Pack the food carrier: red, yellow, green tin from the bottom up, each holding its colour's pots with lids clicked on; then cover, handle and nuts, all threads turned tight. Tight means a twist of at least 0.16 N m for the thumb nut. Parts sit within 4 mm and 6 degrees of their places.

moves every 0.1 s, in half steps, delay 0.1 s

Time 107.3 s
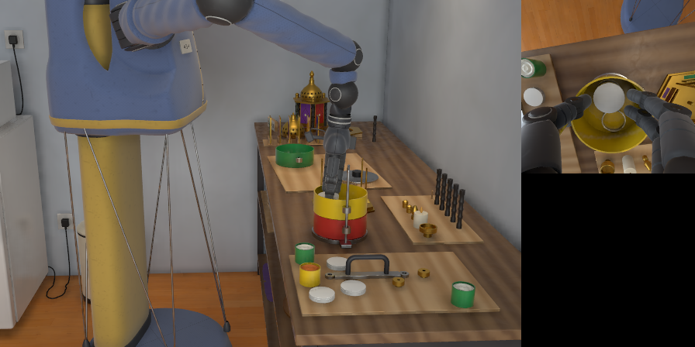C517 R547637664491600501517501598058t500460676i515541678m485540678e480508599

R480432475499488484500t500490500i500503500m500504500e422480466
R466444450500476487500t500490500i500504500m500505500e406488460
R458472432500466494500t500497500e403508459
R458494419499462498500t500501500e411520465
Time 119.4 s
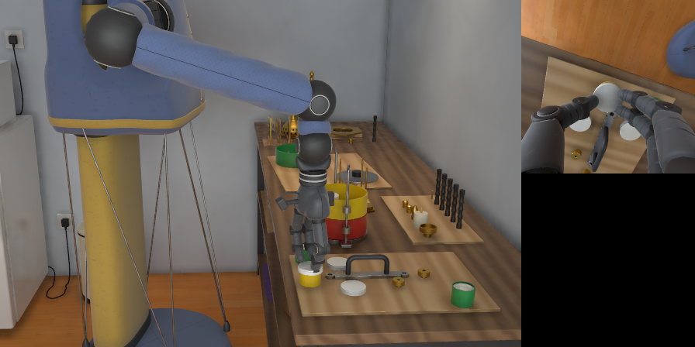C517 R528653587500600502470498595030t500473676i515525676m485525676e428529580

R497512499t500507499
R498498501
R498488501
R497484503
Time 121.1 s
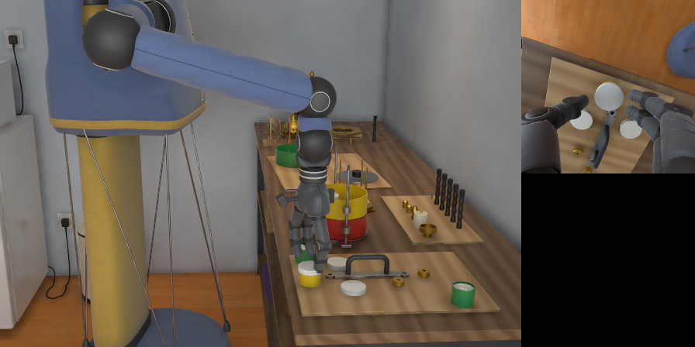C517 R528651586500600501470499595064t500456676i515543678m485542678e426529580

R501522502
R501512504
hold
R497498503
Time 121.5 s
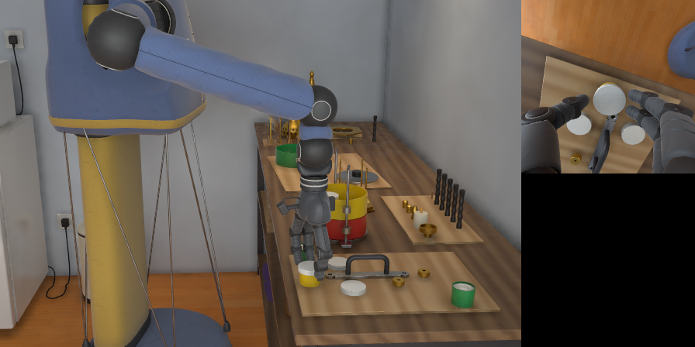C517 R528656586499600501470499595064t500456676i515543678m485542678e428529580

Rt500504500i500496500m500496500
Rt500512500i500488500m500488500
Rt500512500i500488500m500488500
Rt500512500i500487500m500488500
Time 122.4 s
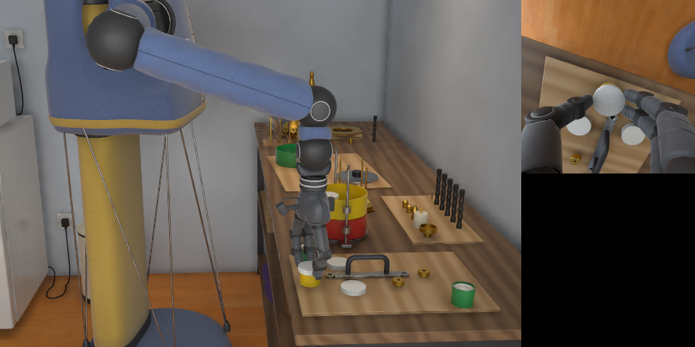C517 R528656586499600501470499595048t500464676i515535678m485534678e428529580

R499480503i500493499
R498468507
R498454528
R498444553
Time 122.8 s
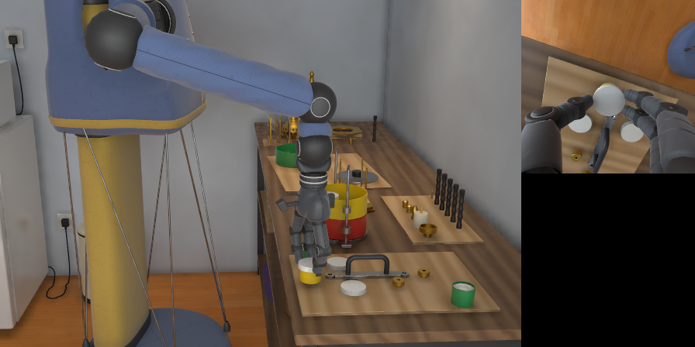C517 R528652587500600501470499595048t500464676i515535678m485534678e426528580

R497442578500500500500
R496446594e507486502
R496448600e513484502
R496448602e522484504
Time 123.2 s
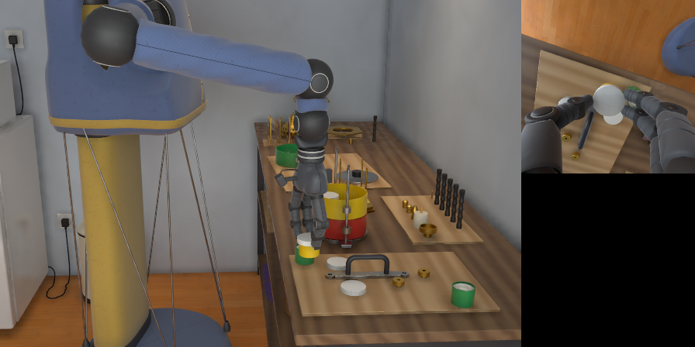C517 R528642601500600501470500595048t500464676i515535678m485534678e426527580

R499448603
R498450601
R502450602
R506448601e544478507
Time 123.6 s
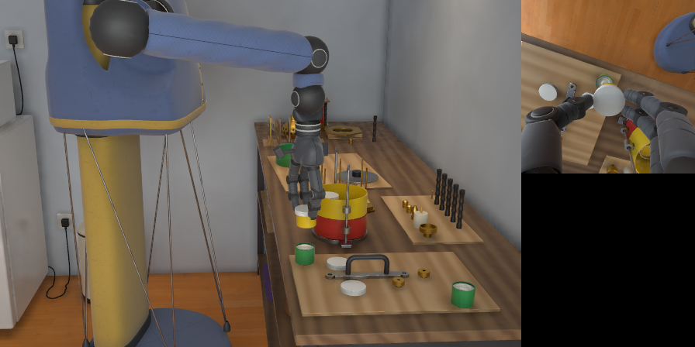C517 R528632622500600500470500595048t500464676i515535678m485534678e431523581

R513446601e554472511
R520446598e564464516
R531448593e575440525
R546446588e585414536
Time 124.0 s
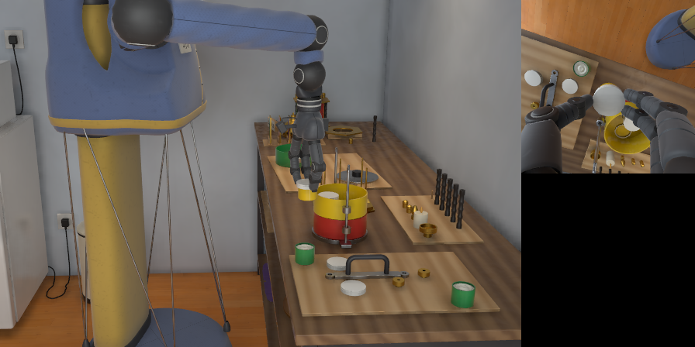C517 R531620644500600500470500595048t500464676i515535678m485534678e448513585

R563448575e585400545
R576450562e584418547
R586456548e578450543
R590468539e578470543
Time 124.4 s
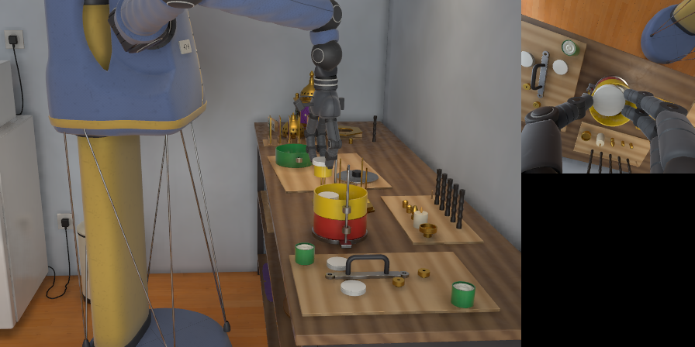C517 R543611657500600500470500595048t500464676i515535678m485534678e462498593

R583502531e575490539
R567536527e566512530
R539560517e545528515
R513564508
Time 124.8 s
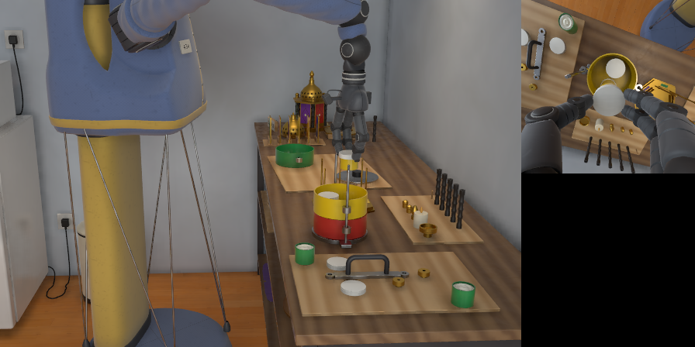C517 R561612664499600501470499595048t500464676i515535678m485534678e479494601

R496550501
R494530502
R497512503
R499502503
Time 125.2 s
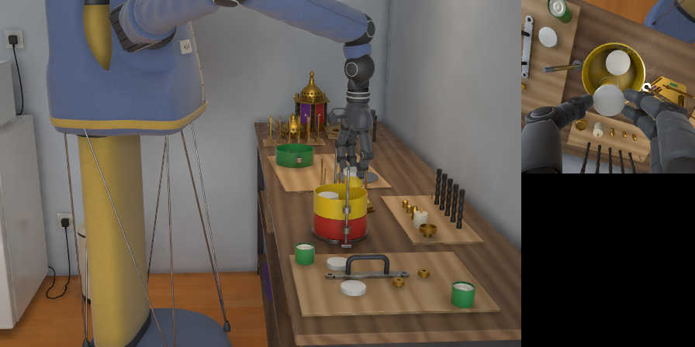C517 R562623665499600501470499595048t500464676i515535678m485534678e483500602

hold
hold
hold
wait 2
R492518502501500491500
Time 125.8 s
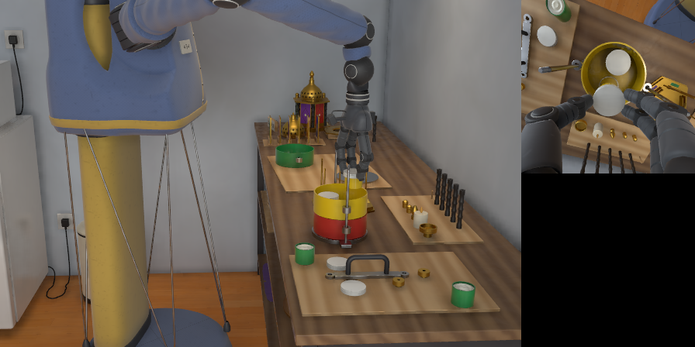C517 R563623665500600501470499595048t500464676i515535678m485534678e483500602

R488538502502500487500
R487552500503500489500
R494550502502500493500e495530491
R497540503
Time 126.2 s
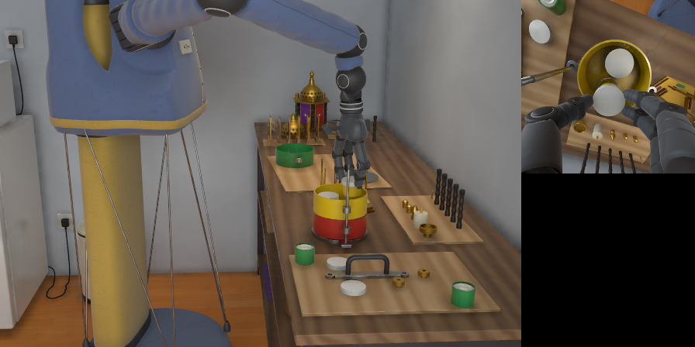C517 R561630665506600502470500595048t500464676i515535678m485534678e479505599

R499524504
R499516503499500498500
R498510501
R496506501
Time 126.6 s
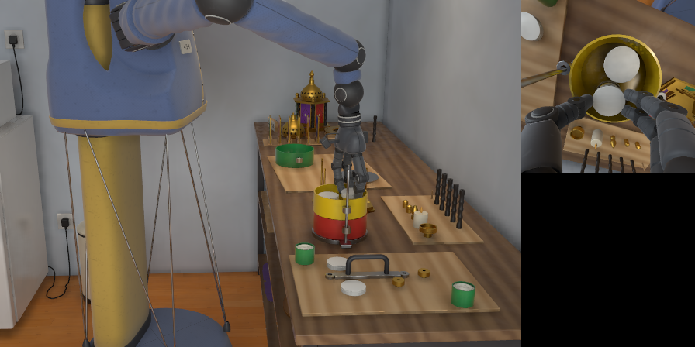C517 R561638665507600502470500595048t500464676i515535678m485534678e480508599

hold
hold
hold
Rt500504499i500497499m500498500
Rt500501500i500499500m500499500
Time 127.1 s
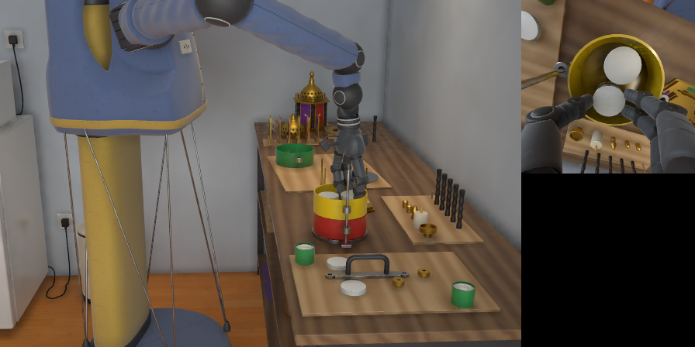C517 R561639665508600502470500595048t500464676i515535678m485534678e480509598

Rt500498500i500502500m500501500
Rt500497500i500503500m500503500
Rt500496500i500504500m500504500
hold
hold
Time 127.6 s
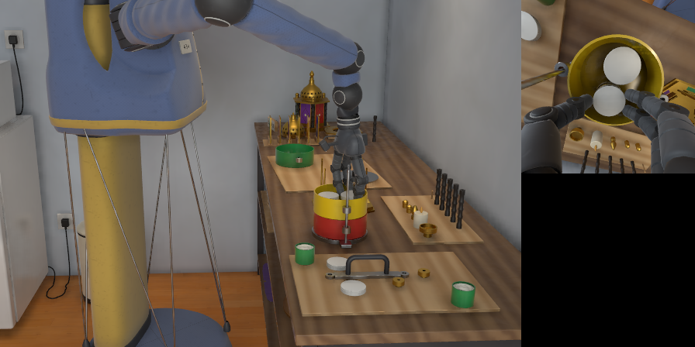C517 R561639665508600502470500595053t500462676i515538678m485537678e480509598

Rt500497500
R499490503t500496500
R499478503
R501456502501500502500t500496500
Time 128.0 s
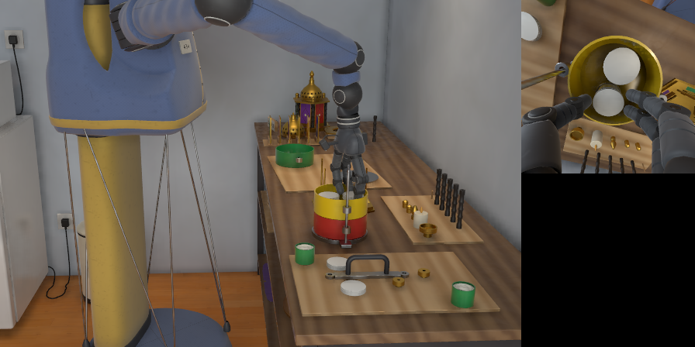C517 R561638665508600502470500595057t500460676i515539678m485539678e480509598

R501428502499500504500e492468502
R499404503498500507500t500499500e494452508
R497390505498500507500t500501501e493444511
R498388515498500507500e498446513
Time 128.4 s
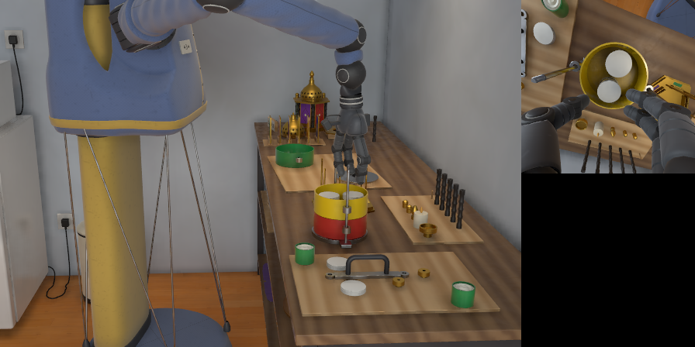C517 R561620664504600502470500595059t500458676i515539678m485539678e477499599

R497394532499504509500m500501500e511446522
R496420562499508509500t500492500i500509500m500510500e530456530
R495464592499514504500t500483500i500518500m500518500e553474542
R495498613499516503500t500476500i500524500m500525500e566490544
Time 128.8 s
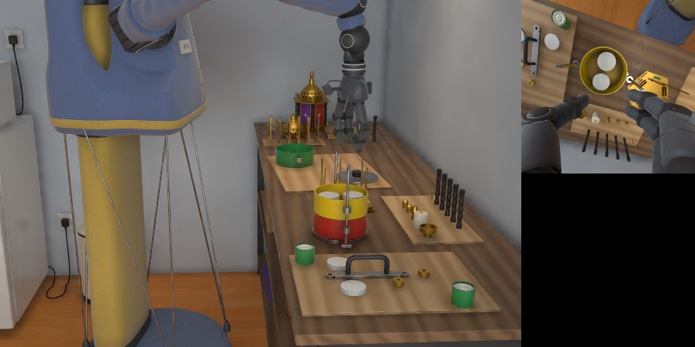C517 R561604676501600501476499597074t500451677i515547679m485547678e483489605

R495512617501518502500t500477500i500527500m500527500e569500546
R492516616501518502500t500476500i500527500m500527500e570504549
R492518616502518499500t500471499i500527499m500527499e572508555
R491518614502518499500t500482500m500518499e570508556
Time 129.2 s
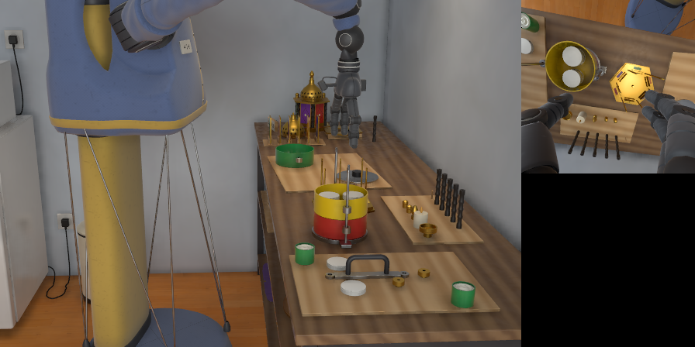C517 R560607697500600500487500599130t500424678i515577679m485577679e495489614

R492518616502518499500t500493500e571510560
R492518616502516499500t500496499e571514566
R490518616502516499500t500498499e567512567
R488518615502518499500
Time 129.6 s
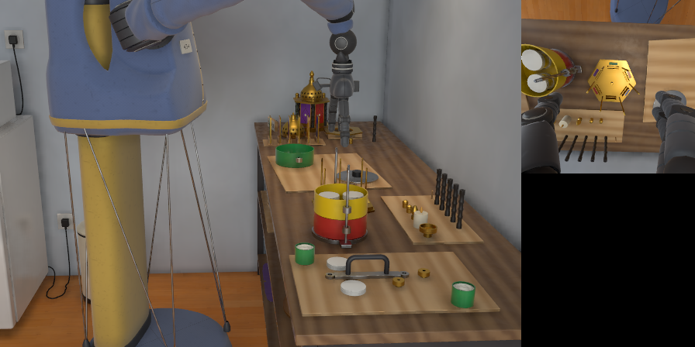C517 R559611721500600500500500600152t500409677i515591678m485591678e511489628

R485516614502518499500
R483518612502516499500
R481518613502516499500e560516584
R481518615501518502500e558516587
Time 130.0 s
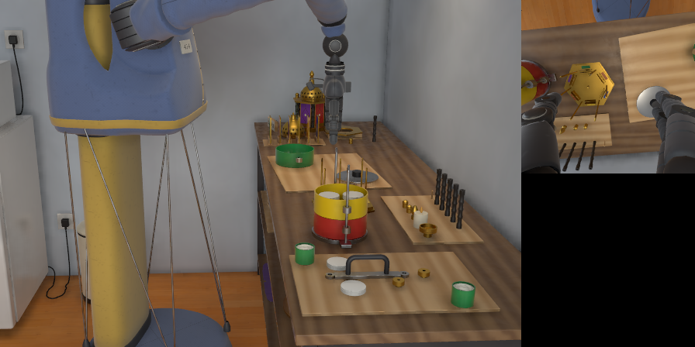C517 R556616744501600500513499599152t500408676i515591678m485591678e525492645

R479516613500518500500e555520588
R476518612502518499500e548522588
R474518611502518499500
R472518611502518499500
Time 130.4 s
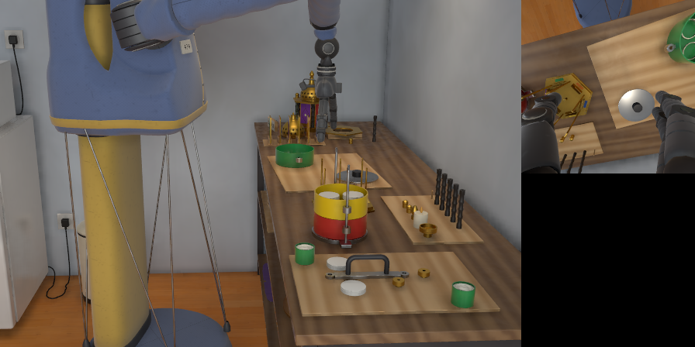C517 R552620768500600500526500596152t500408676i515591678m485591678e538495665

R470518612502516499500
R468518611502516499500e535526598
R468520611500518500500e526498611
R466520611500518500500e518482618
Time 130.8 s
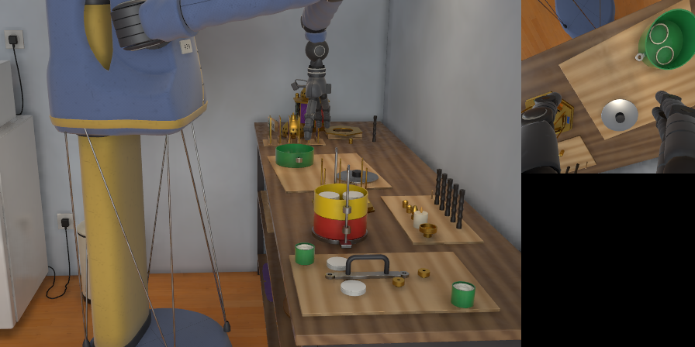C517 R547624791500600500538500592152t500408676i515591678m485590678e546500687

R464518612502516499500e514496613
R465516609502516499500e514520605
R464518607502518499500e511530603
R466522607502518499500e508534600
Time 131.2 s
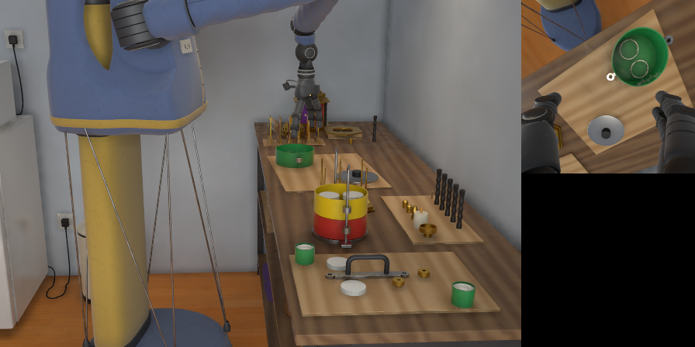C517 R539629816500600500552500586152t500408676i515590678m485590678e551500718

R466526605502516499500e505538597
R471536589502514499500e503544583
R478552563502510499500e503550562
R488552535502506499500
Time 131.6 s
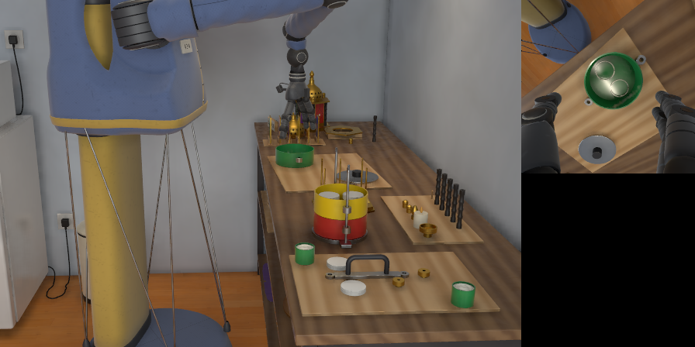C517 R534635834500600500560500580152t500408676i515591678m485591678e551506734

R493540513
R496522501
hold
hold
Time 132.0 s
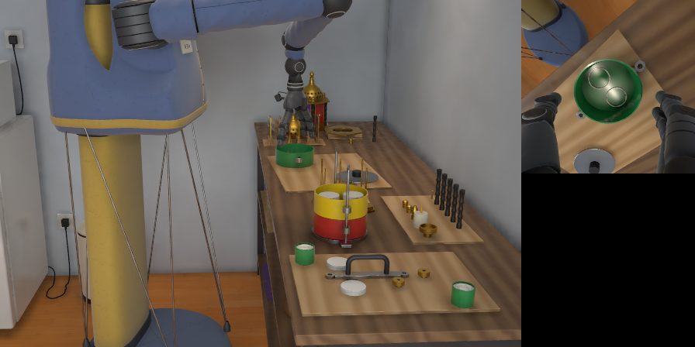C517 R533643837500600501561499579152t500408676i515591678m485590678e552514740

hold
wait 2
R499500498
hold
hold
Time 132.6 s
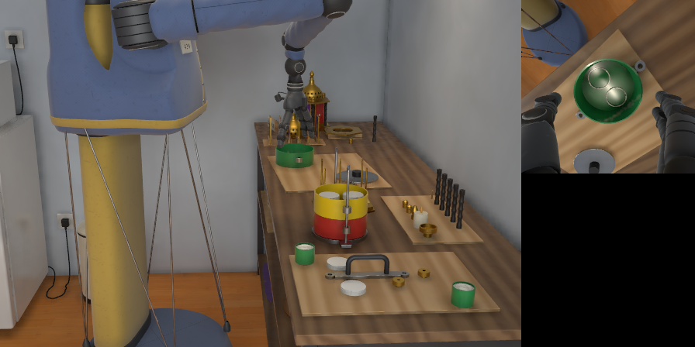C517 R533643836501600501561499579152t500408676i515591678m485590678e552514739

hold
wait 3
R496520501
R496542501
R496550501
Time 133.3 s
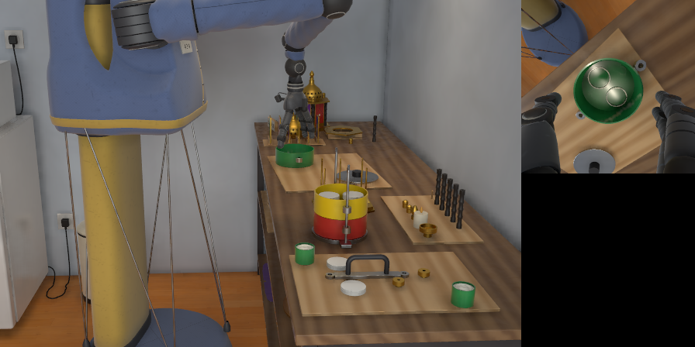C517 R533645836501600501561499579152t500408676i515591678m485591678e552515739

R499544503e500528513
R498536501
R498524501
R498510501
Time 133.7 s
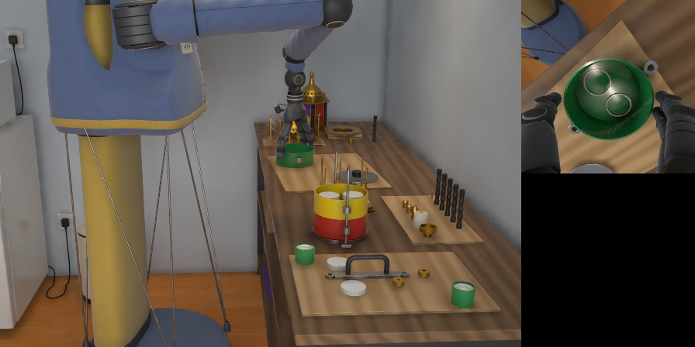C517 R533655837500600501561499579152t500408676i515591678m485590678e552521742

R498502501
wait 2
Rt500509500i500491500m500491500
Rt500513500i500488500m500487500
Rt500512500i500489500m500488500
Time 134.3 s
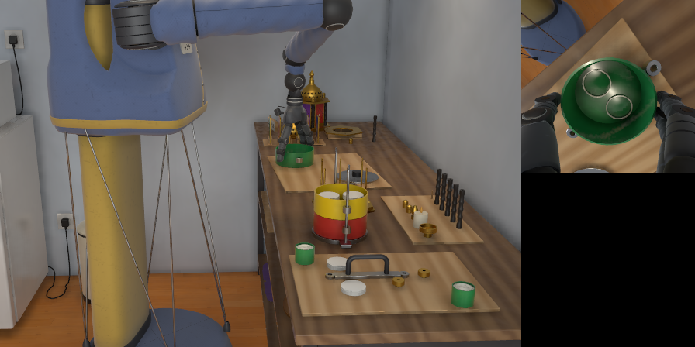C517 R533657837500600501561499579152t500411677i515588678m485588678e552522742

Rt500509500i500489500m500493500
Rt500502502i500497501m500496501
Rt500513505i500489503m500487503
Rt500527505i500480504m500479504
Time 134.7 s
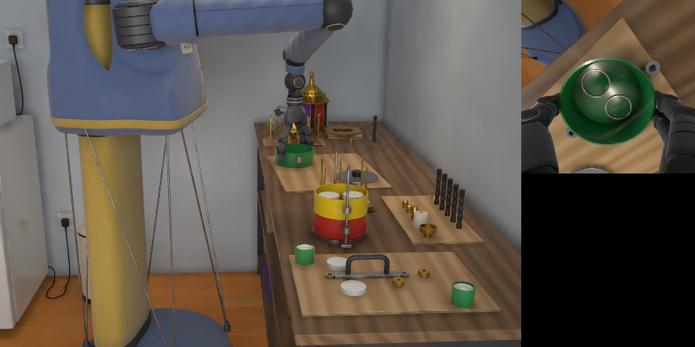C517 R533657837500600501561499579138t500418677i515578678m485579678e552522742

Rt500531505i500477504m500476504
R498492501t500533503i500475503m500473503
R498476501i500474503
R498450501t500531503
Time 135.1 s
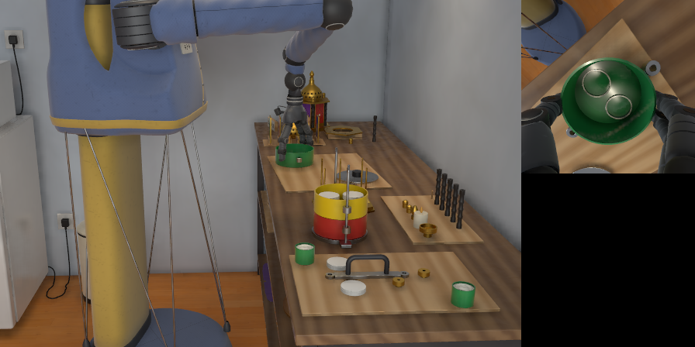C517 R532655837500600501561499579135t500421678i515578679m485579678e552521741

R497420499m500472503
R497396499e493432485
R498386501e491422484
R500386492e490424474
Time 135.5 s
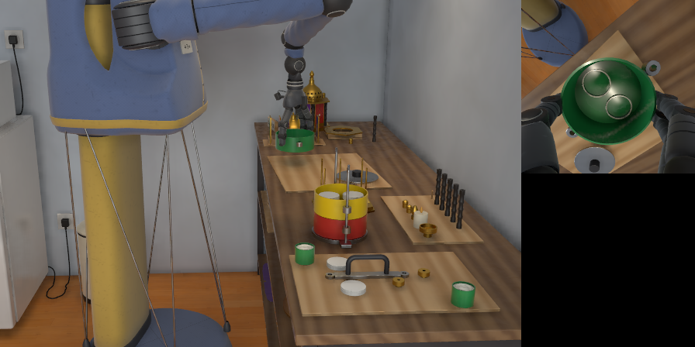C517 R533635837501600501561499579135t500421678i515578679m485579678e551508738

R501392477e491432457
R507410448e492442435
R510436419e493452412
R514462397e483432405
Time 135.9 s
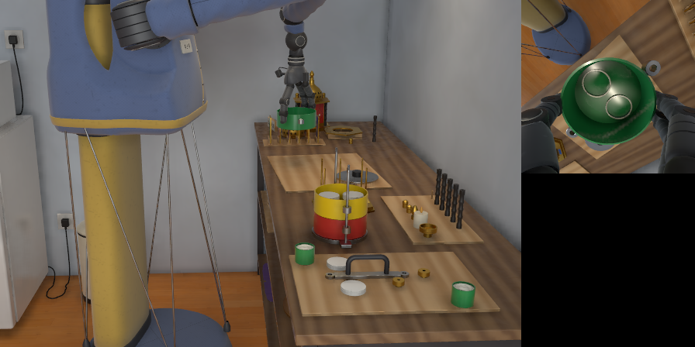C517 R534618829501600501561498579135t500421678i515578679m485579678e549497730

R514474389498502501500e481438399
R513476387e481458393
R514480389e483480386
R516480390e479484385
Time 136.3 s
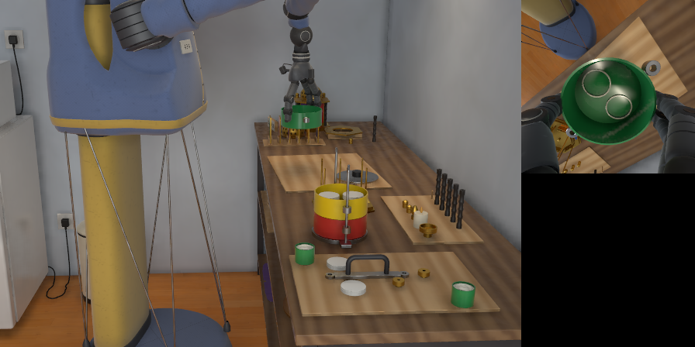C517 R537613803501600501562498579135t500421678i515578679m485579678e545485703

R514480391498502501500e475486386
R514480391e469486386
R514480391e463486388
R515480393498502501500e459490389
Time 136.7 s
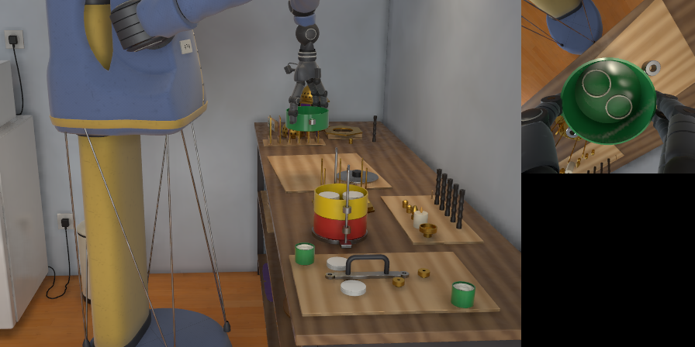C517 R540610782501600501562498578135t500421678i515578679m485579678e540482685

R514480391e453488391
R514480391e448490395
R514478391e444494394
R515480393498502501500e441498397
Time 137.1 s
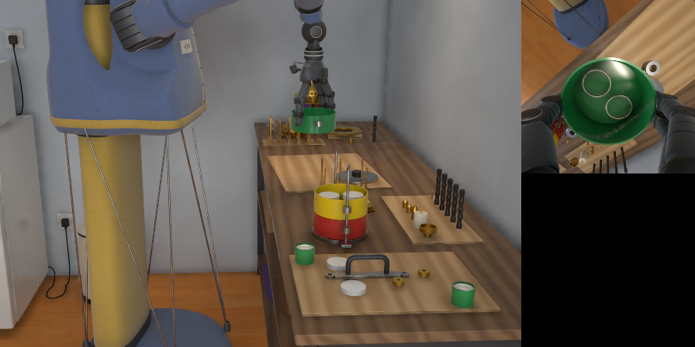C517 R543606758501600501563499578135t500421678i515578679m485579678e530480661

R515478393e435498399
R514478391e432500404
R514480391498502501500e430500409
R515480393e427500414
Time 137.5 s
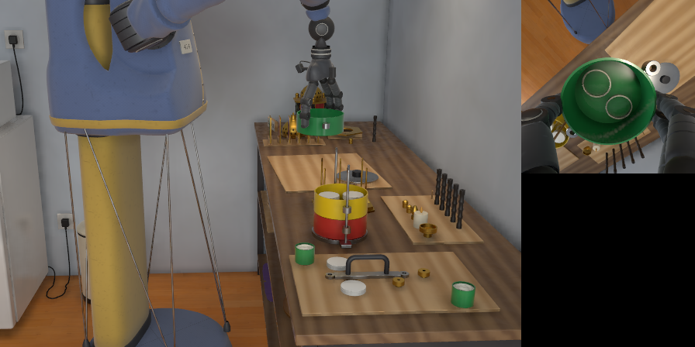C517 R547602732500600501564499577135t500421678i515578679m485579678e512479635

R515480393e426504418
R515478393497502499500e426508423
R515478393e425508429
R514478391e425508435
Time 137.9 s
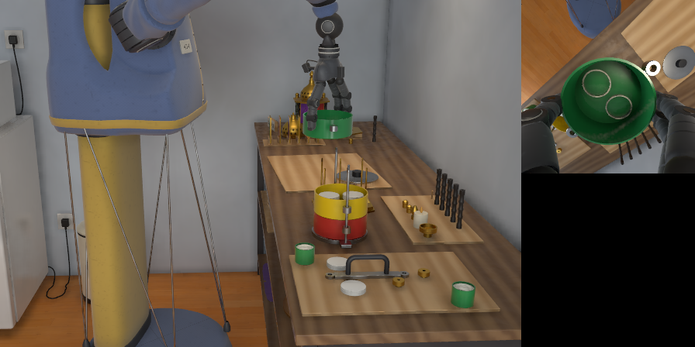C517 R550598708501600501564499576135t500421678i515578679m485579678e496480619

R515478393498502501500e429510440
R515478393e429494453
R515478393e427478462
R515480393497502499500e432488465
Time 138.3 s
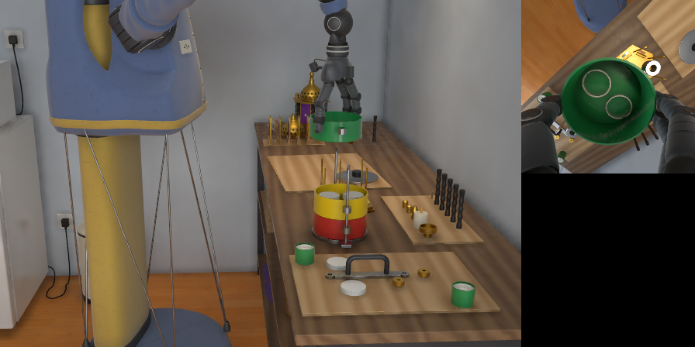C517 R553595685500600502565499576135t500421678i515578679m485579678e481479609

R515484393e443508463
R513504406e458522467
R508532437e480530477
R504546467e498530488
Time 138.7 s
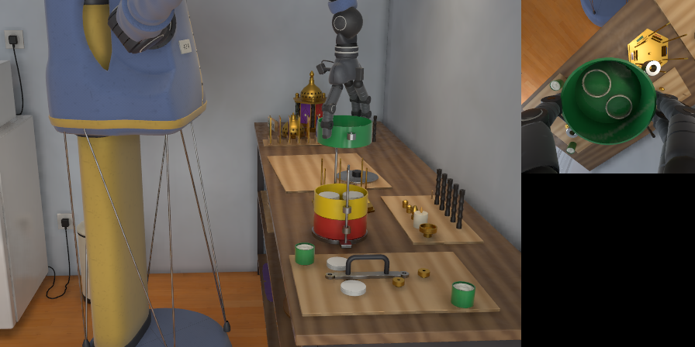C517 R556596665500600502566499575135t500421678i515578679m485579678e471482602

R501538491e506524494
R499518503e505514496
R497504505e501508497
hold
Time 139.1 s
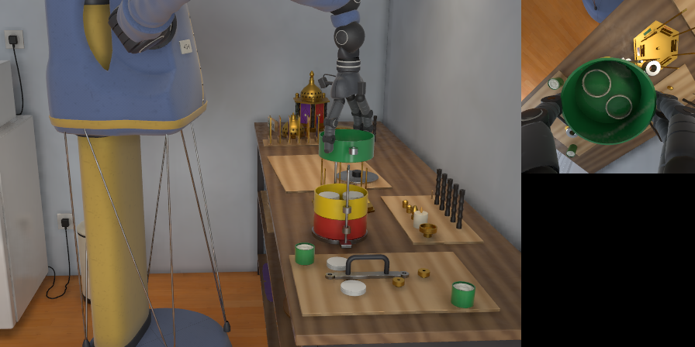C517 R556603664500600501566499575135t500421678i515578679m485579678e472484601

hold
hold
hold
hold
R500494506t500530503i500473503m500471503
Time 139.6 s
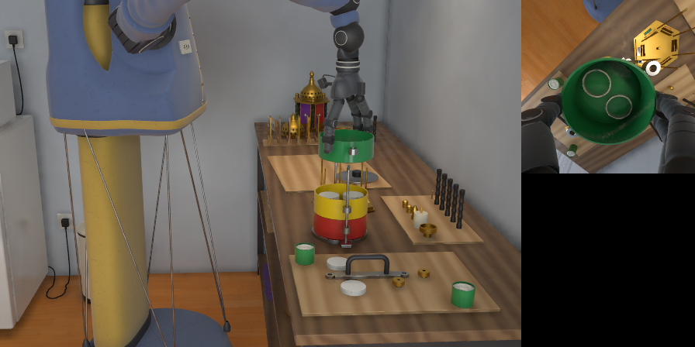C517 R556603663501600501566499575135t500421678i515578679m485579678e472485601

hold
R497496505
hold
hold
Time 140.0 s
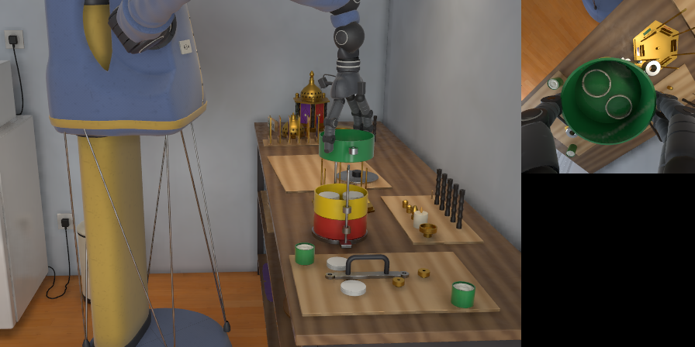C517 R556602664501600501566499575135t500421678i515578679m485579678e473484602

hold
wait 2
R492506507
R487520510
R488526508
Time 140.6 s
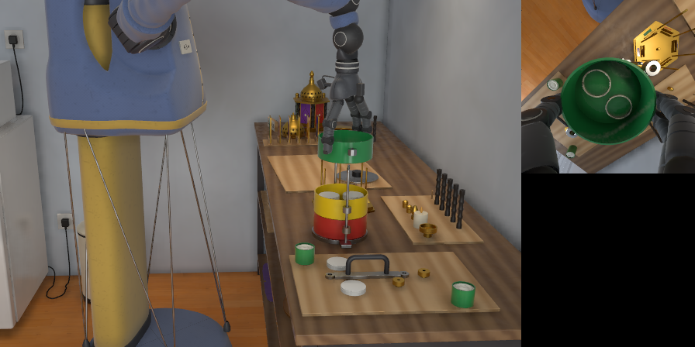C517 R555605665501600501566499575135t500421678i515578679m485578678e473486601

R493526504502500499500
R497526503
R499526503e508514500
R499526503
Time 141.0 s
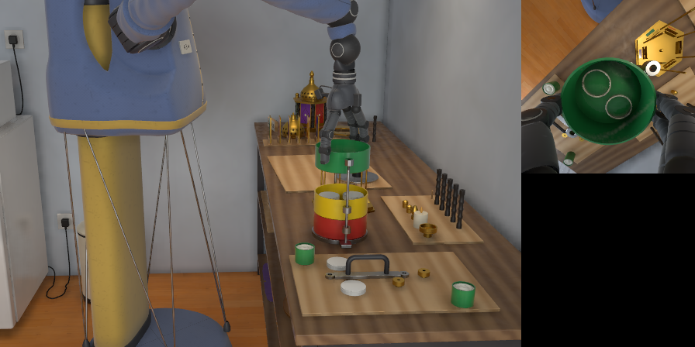C517 R554611665500600501566499575135t500421678i515578679m485578678e473489600

R499530504
R497544503
R498552501
R498546501
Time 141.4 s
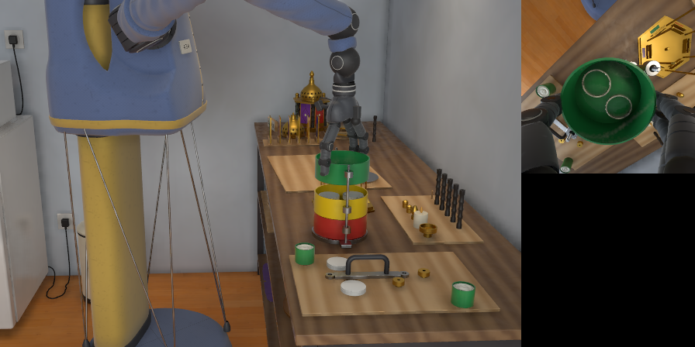C517 R554619665500600501566499575135t500420678i515578679m485578678e476492600

R499532503
R497520503e501534491
R497514503e501538491
Re500526494
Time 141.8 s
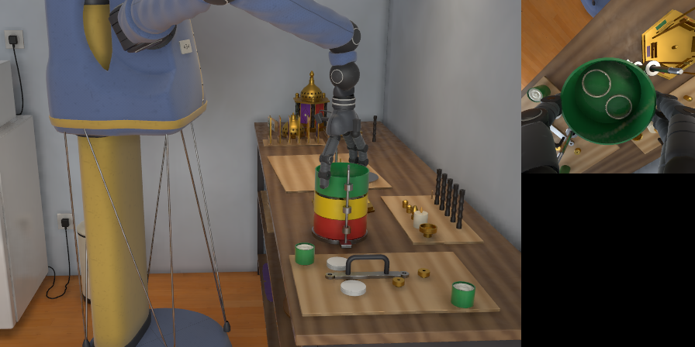C517 R554627665500600501566499575135t500420678i515578679m485578678e478500599

R499500503
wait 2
Rt500515502i500487502m500486502
Rt500499500i500500501m500500501
Rt500499500i500502500m500502500
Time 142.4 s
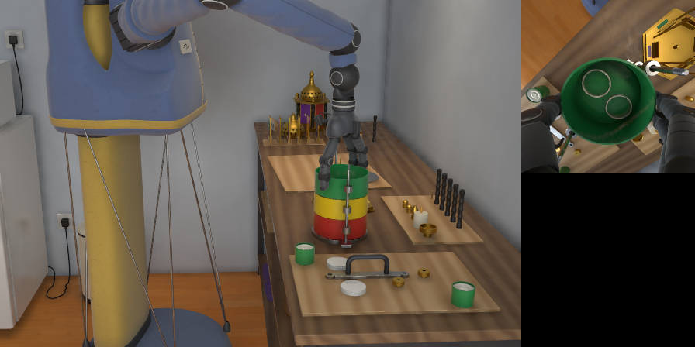C517 R554628665500600501566499575136t500420677i515578679m485578678e478500599

Rt500498501i500503500m500503500
Rt500497501i500503500m500503500
Rt500497501i500508500m500508500
Rt500492500i500508500m500508500
Rt500494499m500505500
